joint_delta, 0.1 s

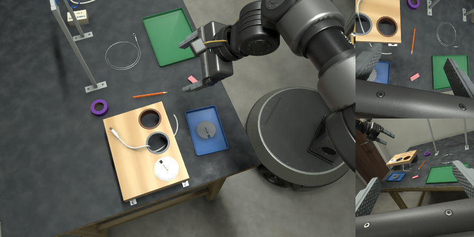R joints 48 54 -33 141 -35 -1 -82, 423 -97 292, 28 96 -7, 95 -29 -14, 110. L joints 7 121 12 142 -66 -6 13, 413 477 272, 61 20 -77, 59 -76 27, 97. Torso joints 626. Camera 204 814 843, 25 -34 -91, -84 -54 -2

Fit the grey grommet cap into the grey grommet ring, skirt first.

L433541497497499480623492
